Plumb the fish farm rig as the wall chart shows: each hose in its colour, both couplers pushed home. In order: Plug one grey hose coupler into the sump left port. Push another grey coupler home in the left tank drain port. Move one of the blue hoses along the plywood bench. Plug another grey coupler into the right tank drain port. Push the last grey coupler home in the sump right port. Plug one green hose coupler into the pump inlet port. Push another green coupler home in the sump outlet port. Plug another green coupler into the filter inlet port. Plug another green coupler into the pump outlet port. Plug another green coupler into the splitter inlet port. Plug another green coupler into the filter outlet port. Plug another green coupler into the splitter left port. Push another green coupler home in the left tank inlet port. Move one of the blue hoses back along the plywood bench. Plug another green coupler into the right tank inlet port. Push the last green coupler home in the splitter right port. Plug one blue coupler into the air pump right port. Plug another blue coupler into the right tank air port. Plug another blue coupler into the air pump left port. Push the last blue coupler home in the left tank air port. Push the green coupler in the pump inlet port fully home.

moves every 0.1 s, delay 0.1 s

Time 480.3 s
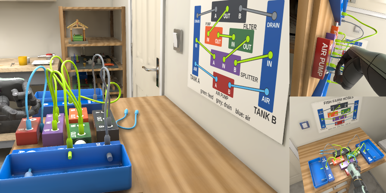C515 R418568459563540433576486564000t522546630i525563632m508554575r486552567e307593429

hold
hold
hold
R500502500
R500500500
hold
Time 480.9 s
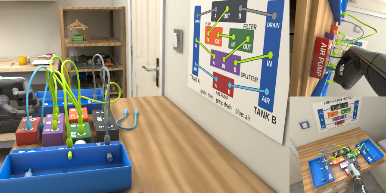C515 R418567459563540433576487564000t522546630i525563632m508554575r486552567e307593429

R501501500
hold
hold
R500500500
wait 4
Rt504524483i505478482m500499501r500499501
R500502500t502514490i503489490m500501504r500498505
Rt501499497i500505497m500497510r500497508
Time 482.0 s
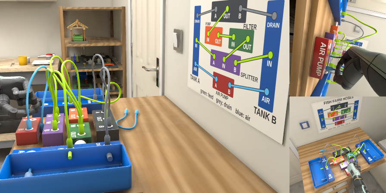C515 R418567459563540433576487564000t522546630i525563632m508554577r486551569e307593429

Rt500493499i499511499m500499507r500499506
R500501501t500491500i498511500m500500504r500499507
Ri499507501m500500503r500499505
Rt500498500m500500503
hold
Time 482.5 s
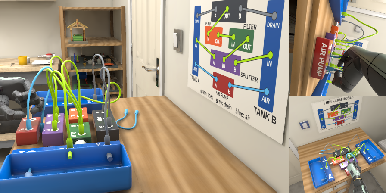C515 R418568460563540433576487564006t522538629i524575630m508552586r486548579e307593429

Rm500500503
hold
R500499501
R499499501
R497499502
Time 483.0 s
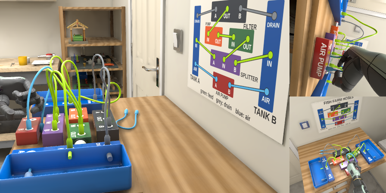C515 R418567460563540433576487564006t522539628i524575630m508552589r486548579e307593429

R495499505
R492497509
R489494512
R486492516
R482494521
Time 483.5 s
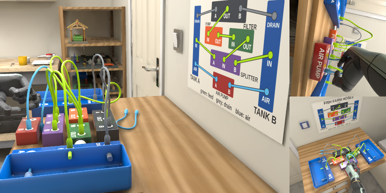C515 R412565466563540434576487564006t522539628i524575630m508552589r486548579e307593432

R481497523
R484500520
R489501513
R495501506
hold
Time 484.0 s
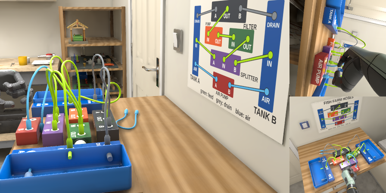C515 R405564474563540433576487564006t522539628i524575630m508552589r486548579e306592435

hold
R506503501496498500500
R512506502491495500500
R518510502487493500500
R521512502484491499500
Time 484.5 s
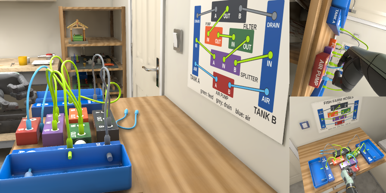C515 R410567475567532433572495569006t522539628i524575630m508552589r486548579e307592434

R519512502484491499500
R516510500486492499500
R513508496492495499500
R511507493
R506504495500499500500
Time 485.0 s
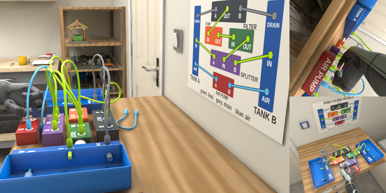C515 R418571475574518436564509576006t522539628i524575630m508552589r486548579e306593432

hold
hold
R500500500
hold
R502502498
R504506495
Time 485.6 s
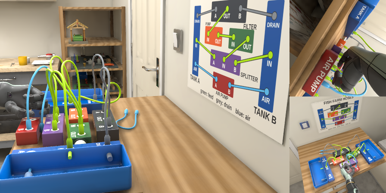C515 R420572473575518436564509577006t522539628i524575630m508552589r486548579e306593431

R506506493499500501500
R508503493
R508500493500500500500
R507500494
R505500496
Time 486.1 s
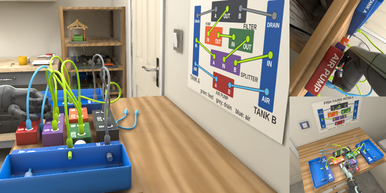C515 R424574470575518436564510577006t522539628i524575630m508552589r486548579e307593430

R502500498
hold
R500500500
hold
Rt500503500i500497500
Rt500504500i500495500
hold
Rt500503500i501495500
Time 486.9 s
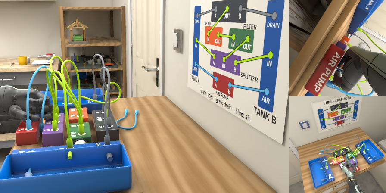C515 R424574469575518436563510577001t522542628i524571630m508552589r486548579e307593430

Ri501495500
Rt500503500i501495500
Rt500503500i500495500
Rt500504500i500495500
Rt500505500i501495499
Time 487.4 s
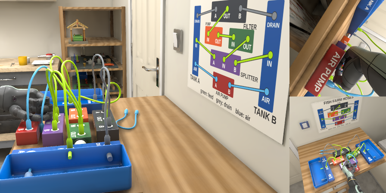C515 R424574469575518436563510577000t522544629i525565631m508552589r486548579e307593430

Rt500501499i500498499
Rt501511494i502489493m500500498r500500498
Rt503520487i504481486m500499496r500500496
Rt504526483i506476482
Rm500500496r500500496
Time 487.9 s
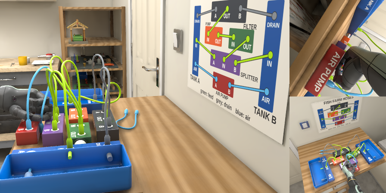C515 R424574469575518436563510577000t522546629i525563631m508552587r486548577e307593430

Rm500500496r500500497
Rm500500496r500501497
Rm500500496r500501497
Rm500500496r500501497
Rm500500496r500501497
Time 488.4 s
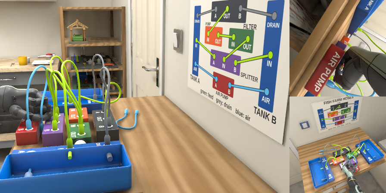C515 R424574469575518436563510577000t522546629i525563631m509552580r486549571e307593430

R500494500m500501497r500501497
R500484500r500501498
R500475500m500502499r500502498
R500471500
R490475496501498499500
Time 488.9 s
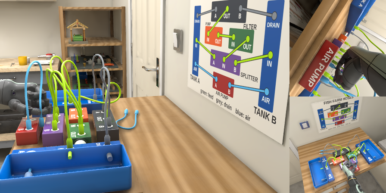C515 R424566469575518436563510577000t522546629i525563631m509554576r486552567e310592433

R472486489501494498500
R461492479501492498500
R460494470501491498500
R473496463501493498500
R495498460500495499500
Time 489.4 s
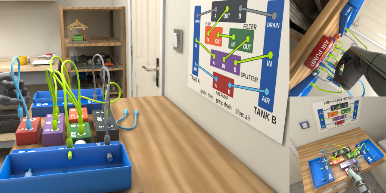C515 R408559459583517447553506585000t522546629i525563631m509554576r486552567e293595417

R509499460499497500500
R515500462499498500500
R518500464
R523499466500499500500
R529499467500498500500
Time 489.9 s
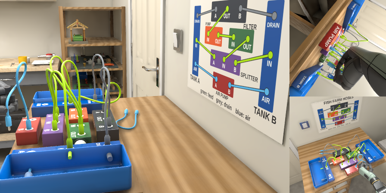C515 R415559438586517452548507588000t522546629i525563631m509554576r486552567e289595415

R532500468500498500500
R533500469500498500500
R530500472500497499500
R521503479501497499500
R512505488501497500500
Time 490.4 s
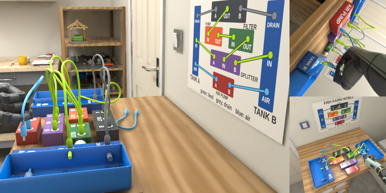C515 R432559422589516457543506590000t522546629i525563631m509554576r486552567e301594417

R505503495
hold
hold
hold
R500502500499500499500
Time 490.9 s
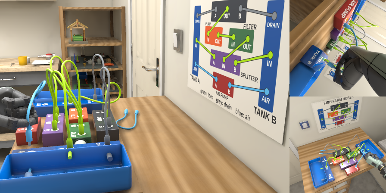C515 R434560420590516459541506591000t522546629i525563631m509554576r486552567e302594417

R499504500498500498500
R499505500498500497500
R500505500497499497500
R500506500497499498500
R500506499498500498500
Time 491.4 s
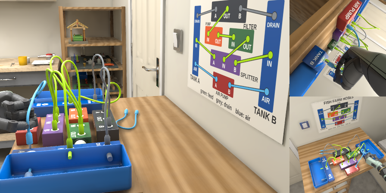C515 R434562420590511459541508591000t522546629i525563631m509554576r486552567e299595417

R500506500
R500506500
R500509500
R500511500
R500512500
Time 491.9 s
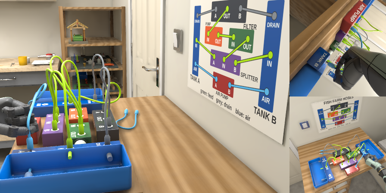C515 R434565420591508459541509591000t522546629i525563631m509554576r486552567e295595417

R500513500
R500515500
R501517500
hold
R501510500
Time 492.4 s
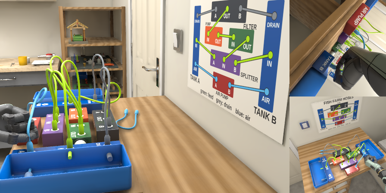C515 R434569420591508459541508591000t522546629i525563631m509554576r486552567e293595417

R501504500t504523485i505478484r500500501
R501498500t504524485
R501499500t504524484i505477483
Rt504525484
Rt504525483
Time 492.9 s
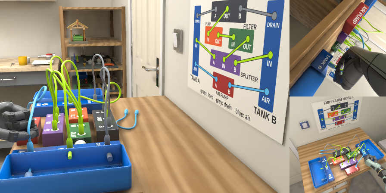C515 R434567420591509459541509591000t522546629i525563631m509554576r486552568e294595417

hold
R501500500i505476482
hold
R500501500
hold
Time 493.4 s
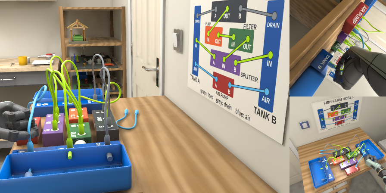C515 R434567420591509459541509591000t522547629i525563631m509554576r486552568e294595417

R500500500
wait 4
R500501500t503522486i504480485m500500501r500499501
R500502500t502510493i502492493m500499506r500498505
Rt500496498i499506498m499501509r500497509
R500502500t500492499i498510499m499499511r500500508
Rt500491500i497510500r500499508
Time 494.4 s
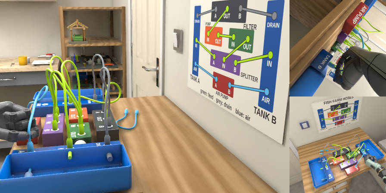C515 R434567420591509459541509591000t522546628i526566630m508554582r486549573e294595417

Rt500495501i499506501m500499504r500499507
Ri500501501
Ri500499500r500500503
hold
hold
R498499501r500500499
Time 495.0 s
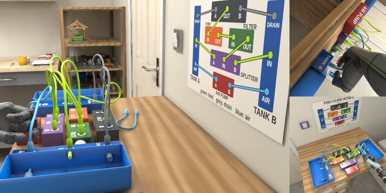C515 R434568420591509459541509591006t522538628i524574631m508553589r486548583e294595417

R496499502
R492498503r500500498
R488496505
R486492506502499501500r500501498
R484486506505499503500
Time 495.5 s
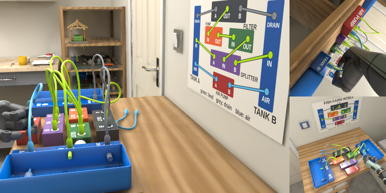C515 R429566422591509459540509591006t522538628i524574630m508553589r486548581e290595417

R488474500510498505500r500500499
R494459491515497508500
R501453488516498509500
R507455490514499508500
R511459495512499507500
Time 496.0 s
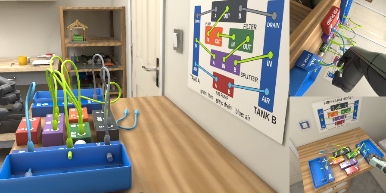C515 R425548420590529467537492593006t522538628i524574630m508553589r486548579e311593415

R518464506511500507500
R524469516510501508500
R530474525509502509500
R534480532508502509500
R535484536507502509500
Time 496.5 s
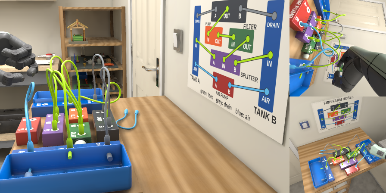C515 R436533426584546473540480590006t522538628i524574630m508553589r486548579e338584414

R534488538506502509500
R533492537506503508500
R531496536506503507500
R525498530505502506500
R518500521503501504500
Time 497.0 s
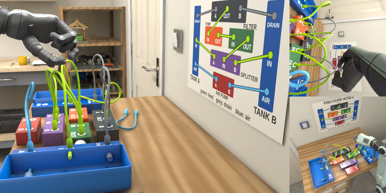C515 R454528446573563475549477584006t522538628i524574630m508553589r486548579e359570426

R509501511
R503501504501500500500
hold
R500500499
hold
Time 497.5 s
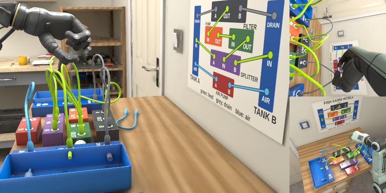C515 R459528452570567476551476583006t522538628i524574630m508553589r486548579e363566430

hold
R500499500
R500495500e500495500
R500487500e500487500
R500480500e501480500
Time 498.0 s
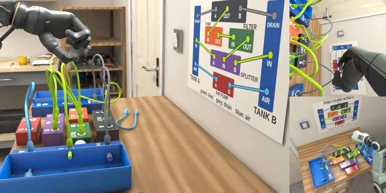C515 R460525452570567476551476583006t522538628i524574630m508553589r486548579e363564430

R499475500e503477501
R499476500e503478501
R500480500e501480500
R500482500e499481500
R500481500e499480500
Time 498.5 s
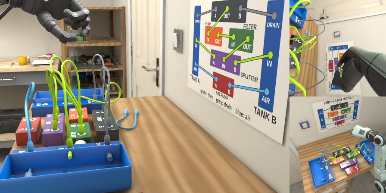C515 R459513452570567476551476583006t522538628i524574630m508553589r486548579e364554430

R500479500e500479500
R500479500e500479500
R500482500e499481500
R500487500e496485499
R500494500e496492499
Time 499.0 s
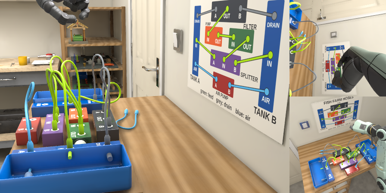C515 R459502452570567476551476583006t522538628i524574630m508553589r486548579e363541430

hold
hold
hold
hold
hold
B507500500
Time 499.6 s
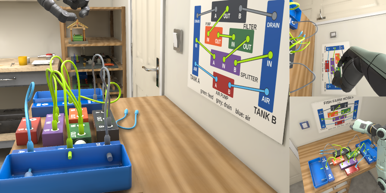C515 R459502452570567476551476583006t522538628i524574630m508553589r486548579e362541430

B521500500
B534500500
B541500500
B543500499
B537500499
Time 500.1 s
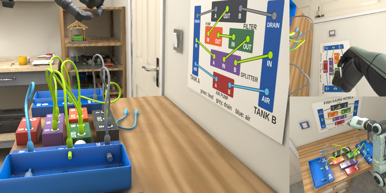C515 R475502456570567476551476583006t522538628i524574630m508553589r486548579e380541434

B525500500
B511500500
hold
hold
hold
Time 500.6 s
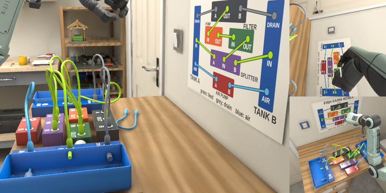C515 R484502457570567476551476583006t522538628i524574630m508553589r486548579e387540435

hold
hold
hold
hold
R501506507502502502500
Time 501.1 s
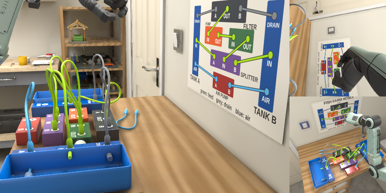C515 R484502457570567476551476583006t522538628i524574630m508553589r486548579e386541435

R505515515504503506500
R508524523507505509500
R508528528509507510500
R508531531509508511500
R508532532509508512500
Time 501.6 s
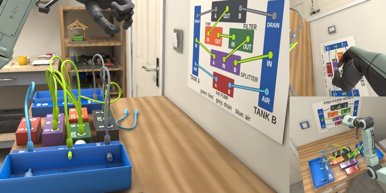C515 R486514468557579479562475575006t522538628i524574630m508553589r486548579e385540442

R509534533510508512500
R509534534510508512500
R509535534510508512500
R508534533510509511500
R508534533510509511500
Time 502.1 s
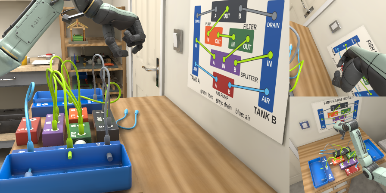C515 R490534487533593487578480559006t522538628i524574630m508553589r486548579e386537449

R508534533510509511500
R507535533510509511500
R507536532510509512500
R506536532510509512500
R505535532510509511500
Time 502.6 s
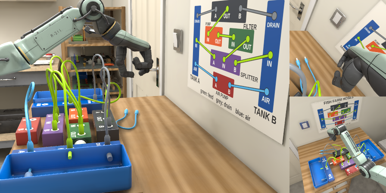C515 R493554506509600501591491541006t522538628i524574630m508553589r486548579e390529456

R504534530509509510500
R503533529509509510500
R501531527509509509500
R500529523509509508500
R500525519507507506500
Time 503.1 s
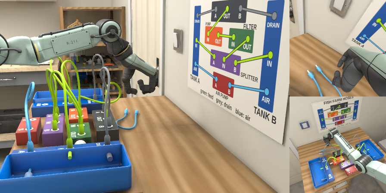C515 R494573523490598517597506524006t522538628i524574630m508553589r486548579e395518463

R499519515506506505500
R499511510504504503500
R500504504
R500500500
hold
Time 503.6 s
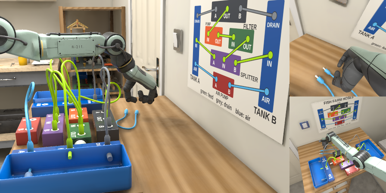C515 R493580529485596525598511517006t522538628i524574630m508553589r486548579e397513465

hold
R497507500
R493514500501500500500
R492518500
R494519500
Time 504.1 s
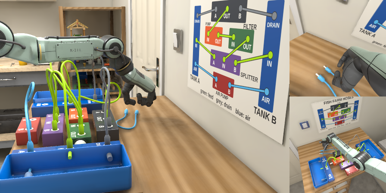C515 R492583529485596525598511517006t522538628i524574630m508553589r486548579e396516464

R496517500
R498514500
R500512500
R500509499
R500504499
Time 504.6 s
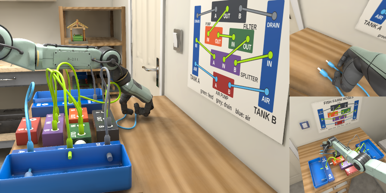C515 R490592529485596526598511518006t522538628i524574630m508553589r486548579e396516465

hold
hold
Rt500501500i500498500
Rt500504500i501495500
hold
Rt500504500i501495500
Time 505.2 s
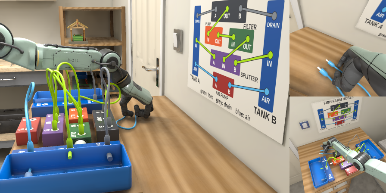C515 R490593529485596525598511518002t522541628i524571631m508553589r486548579e396516465

Rt500503500i500495500
Ri500495500
Rt500503500i500495500
Rt500504500i501495499
Rt500504500i501495499
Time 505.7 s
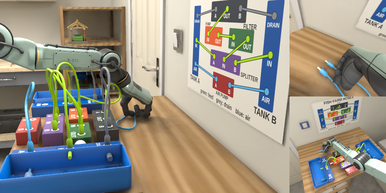C515 R490593529485596525598511518000t522544629i525564631m508553589r486548579e396516465

Rt500505500i501495499
Rt501505498i501495497
Rt502515491i503486490m500500497r500500497
Rt504523485i505478483m500500496r500500496
Rt504525483i505476481m500500496
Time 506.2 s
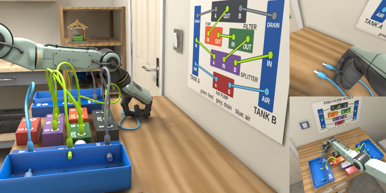C515 R490593529485596526598511518000t522546629i525564632m508553588r486548578e396516465

Ri506476481m500500496r500500497
Rm500500496r500500497
R500499500m500500496r500500497
R501491500m500500496r500501497
R500481500m500500496r500501497
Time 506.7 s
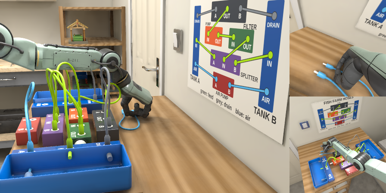C515 R490592529485596525598511518000t522546629i525563632m508553581r487549573e395517464

R500474500500499499500m500500497r500501497
R500472499498498498500m500501497r500501497
R502472498495497495500r500501498
R504473498493495492500r500502498
R505473497492494490500
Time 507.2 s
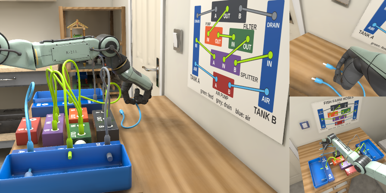C515 R491578528491597521598505520000t522546629i525563632m508554576r486551568e392522464

R506473496491494489500
R505473495491494489500
R504474495491495489500
R504475495491495488500
R505475496490495488500
